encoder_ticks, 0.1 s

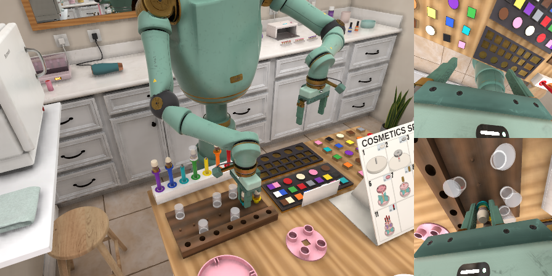R joints 30 20 -40 69 62 -99 -23, 456 -220 38, 0 -1 -100, -98 19 0, 27. L joints 52 39 -75 108 92 -107 100, 377 162 171, -1 0 -100, 0 -100 0, 110. Torso joints 483. Base. Camera 951 -650 713, -71 44 -55, 56 83 -6
2395,2272,1596,2828,2756,925,1788,27,2641,2489,1192,3279,3099,827,3185,110,483,0,0,2048

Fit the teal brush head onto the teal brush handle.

2391,2294,1612,2911,2808,833,1849,0,2641,2490,1192,3279,3098,827,3185,110,483,0,0,2048
